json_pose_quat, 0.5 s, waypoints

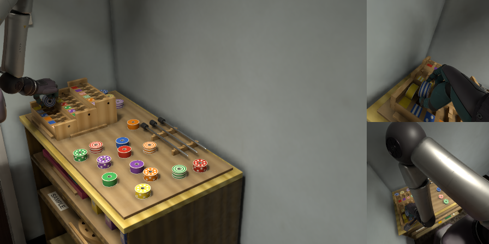R 389 291 96, 24 40 -89, 94 14 32, 28, tips 15 16 124, 15 73 125, 6 45 66, -10 42 59, -22 41 53. Base. Camera -114 -1224 784, 54 70 -46, 79 -61 0
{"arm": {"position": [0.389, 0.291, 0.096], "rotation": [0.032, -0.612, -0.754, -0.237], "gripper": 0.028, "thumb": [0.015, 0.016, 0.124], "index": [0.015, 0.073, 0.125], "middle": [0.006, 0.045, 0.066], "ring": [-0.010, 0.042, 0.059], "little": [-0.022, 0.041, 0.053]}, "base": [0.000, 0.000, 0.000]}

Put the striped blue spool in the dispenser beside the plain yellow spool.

{"arm": {"position": [0.390, 0.291, 0.090], "rotation": [0.027, -0.615, -0.752, -0.235], "gripper": 0.013, "thumb": [0.016, 0.023, 0.123], "index": [0.016, 0.067, 0.125], "little": [-0.021, 0.041, 0.053]}}
